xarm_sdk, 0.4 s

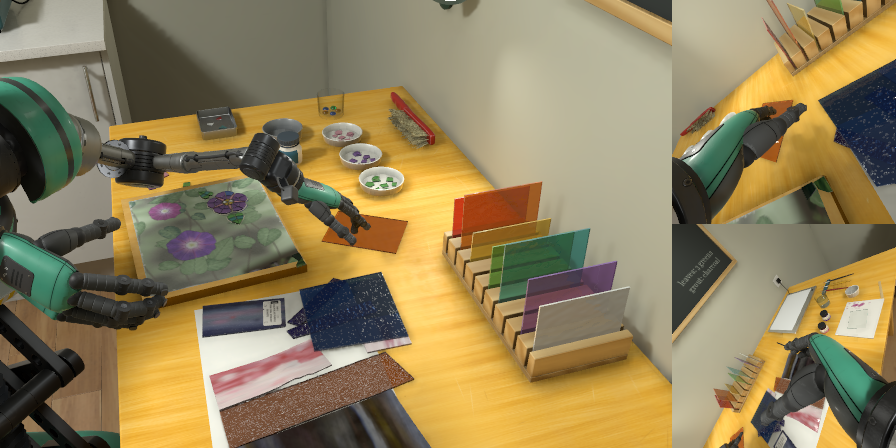R 491 17 344, 33 90 -30, 88 -40 -24, 96, tips 15 -12 123, 21 106 124, 4 106 125, -13 107 122, -28 104 102. L 450 504 41, 2 0 -100, -64 -77 -1, 27, tips 76 -78 91, 21 -130 110, 3 -111 125, -16 -119 115, -39 -113 94. Camera 1001 -409 816, -41 71 -57, 87 49 -2
right.set_servo_cartesian([491.1, 16.8, 343.6, -140.7, -67.4, 28.4])
right.set_gripper_position(850)
right.move_thumb(14.9, -12.0, 123.1)
right.move_index(21.1, 105.6, 124.2)
right.move_middle(3.9, 106.3, 125.3)
right.move_ring(-12.6, 106.7, 121.6)
right.move_little(-28.1, 104.3, 102.2)
left.set_servo_cartesian([450.0, 504.4, 41.2, -179.2, -0.9, -39.5])
left.set_gripper_position(239)
left.move_thumb(75.9, -78.5, 90.8)
left.move_index(21.2, -130.1, 110.3)
left.move_middle(3.3, -110.8, 124.7)
left.move_ring(-16.3, -119.1, 115.1)
left.move_little(-38.6, -112.8, 94.2)

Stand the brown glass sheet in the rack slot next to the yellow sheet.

right.set_servo_cartesian([491.1, 16.6, 343.4, -140.8, -67.4, 28.5])
left.set_servo_cartesian([449.9, 504.4, 40.9, -179.3, -0.9, -39.5])
left.set_gripper_position(617)
left.move_thumb(18.2, 9.9, 123.3)
left.move_index(15.2, -106.1, 123.3)
left.move_middle(6.3, -43.8, 78.7)
left.move_ring(-9.8, -39.6, 70.6)
left.move_little(-20.8, -38.5, 60.6)
